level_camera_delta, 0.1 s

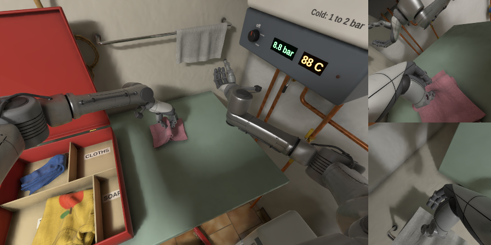R 180 379 717, -15 -53 84, -9 85 52, 49, tips 13 18 134, 25 84 135, 7 83 135, -11 84 131. L -78 589 543, 3 100 1, -97 3 -24, 6, tips 18 -45 131, 24 -67 135, 6 -67 134, -11 -65 132. Base. Head -12 46. Camera 646, 0 72 69, 100 0 0

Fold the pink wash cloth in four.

R500500500500500500499t500500500r500500500 L501487500500500500494t501485494i499512496m500506498r500500500 B500500500
